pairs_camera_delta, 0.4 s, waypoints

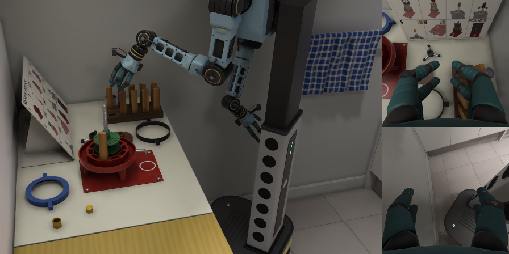R 323 14 2217, 65 55 52, 9 63 -77, 112, tips 19 -66 131, 19 66 131, -19 66 131, -19 -66 131. L -296 -171 1860, -58 76 31, -24 -52 82, 22, tips 19 19 131, 19 -19 131, -19 -19 131, -19 19 131. Base. Camera 1857, 3 -85 -52

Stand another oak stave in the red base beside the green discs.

R: position x=+0 y=+0 z=+0 ring ring_x=+0 ring_y=+0 ring_z=+0 | L: position x=+0 y=-10 z=+66 rotation rx=+0.2 ry=-1.9 rz=-0.8 thumb thumb_x=+0 thumb_y=+0 thumb_z=+0 index index_x=+0 index_y=+0 index_z=+0 middle middle_x=+0 middle_y=+0 middle_z=+0 | base forward=+0 left=+0 turn_left=+0.0
